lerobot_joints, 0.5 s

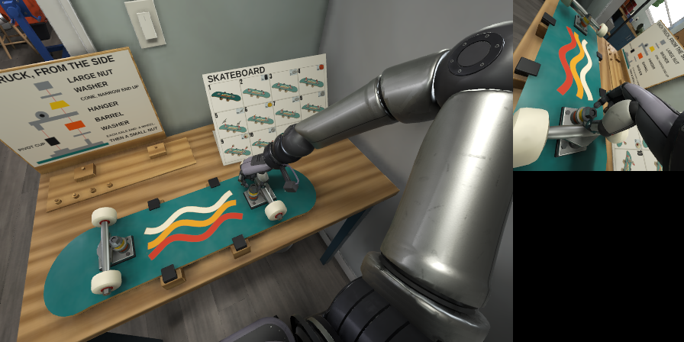R joints 148 37 0 118 19 -16 -96, 443 -173 123, 0 0 -100, 58 81 0, 15, tips 12 20 104, 13 58 105, 5 37 62, -8 34 56. Torso joints 791. Base. Head -25 52. Camera 119 -34 637, 56 -26 -79, -42 -91 0
{"j1.pos": 148.0, "j2.pos": 37.1, "j3.pos": 0.3, "j4.pos": 118.2, "j5.pos": 19.1, "j6.pos": -16.1, "j7.pos": -96.3, "grip.pos": 19, "thumb_x.pos": 12.4, "thumb_y.pos": 20.1, "thumb_z.pos": 104.4, "index_x.pos": 12.6, "index_y.pos": 58.5, "index_z.pos": 105.0, "middle_x.pos": 4.8, "middle_y.pos": 37.0, "middle_z.pos": 62.2, "ring_x.pos": -8.3, "ring_y.pos": 33.9, "ring_z.pos": 55.7, "t1.pos": 791.5, "forward.pos": 0.0, "left.pos": 0.0, "turn_left.pos": 0.0, "pan.pos": -24.9, "tilt.pos": 51.9}

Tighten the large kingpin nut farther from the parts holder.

{"j1.pos": 148.3, "j2.pos": 36.8, "j3.pos": 0.3, "j4.pos": 119.0, "j5.pos": 20.0, "j6.pos": -14.2, "j7.pos": -95.2, "grip.pos": 10, "thumb_x.pos": 12.4, "thumb_y.pos": 23.1, "thumb_z.pos": 104.5, "index_x.pos": 12.7, "index_y.pos": 51.8, "index_z.pos": 105.1, "middle_x.pos": 4.7, "middle_y.pos": 37.0, "middle_z.pos": 62.3, "ring_x.pos": -9.1, "ring_y.pos": 33.6, "ring_z.pos": 55.2, "t1.pos": 791.5, "forward.pos": 0.0, "left.pos": 0.0, "turn_left.pos": 0.0, "pan.pos": -24.9, "tilt.pos": 51.9}
